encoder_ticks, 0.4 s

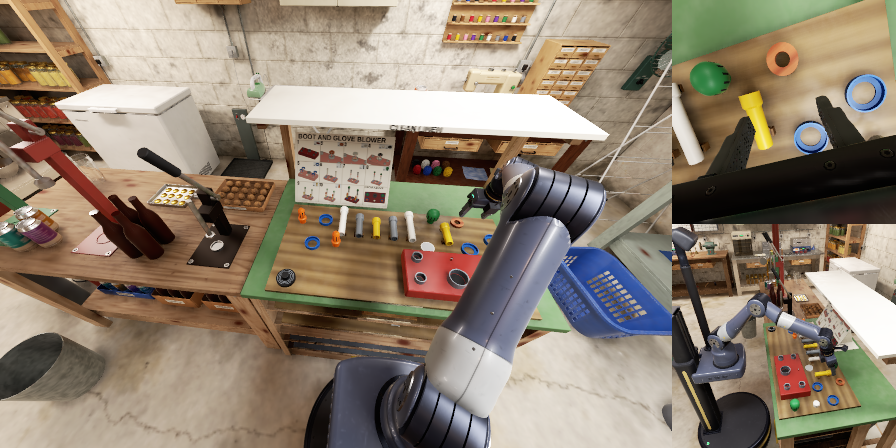R joints 27 54 52 10 61 -31, 646 -261 134, 26 3 -96, 1 -100 -3, 67. Torso joints 518. Base. Camera 21 161 703, 68 8 -73, 11 -99 0
2355,2660,2643,2158,2748,1694,67,518,0,0,2048

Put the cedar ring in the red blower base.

2338,2769,2550,2170,2668,1703,67,518,0,0,2048
